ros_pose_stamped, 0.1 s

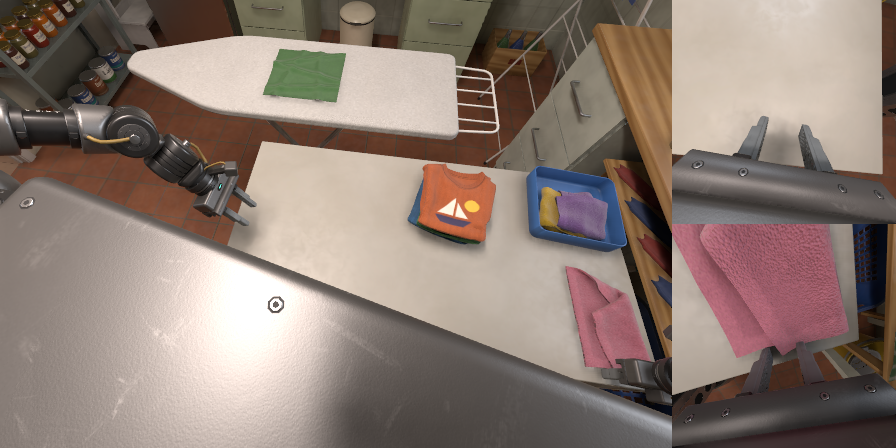R 315 -577 795, 2 -7 -100, 16 -98 7, 34. L 348 354 889, 7 -50 -86, -99 -15 0, 43. Base. Camera 107 23 1528, 41 16 -90, 36 -93 0
right_pose: {position: {x: 0.3151, y: -0.5768, z: 0.7946}, orientation: {x: 0.996, y: 0.080, z: 0.005, w: 0.035}}
right_gripper: {position: 0.0337}
left_pose: {position: {x: 0.3477, y: 0.3542, z: 0.8887}, orientation: {x: 0.732, y: -0.629, z: 0.197, w: 0.171}}
left_gripper: {position: 0.0434}
base: {forward: 0.0000, left: 0.0000, turn_left: 0.000}

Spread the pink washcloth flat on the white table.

right_pose: {position: {x: 0.3147, y: -0.5785, z: 0.7920}, orientation: {x: 0.996, y: 0.080, z: 0.004, w: 0.031}}
right_gripper: {position: 0.0271}
left_pose: {position: {x: 0.3480, y: 0.3537, z: 0.8890}, orientation: {x: 0.733, y: -0.629, z: 0.196, w: 0.171}}
base: {forward: -0.0001, left: 0.0000, turn_left: 0.000}
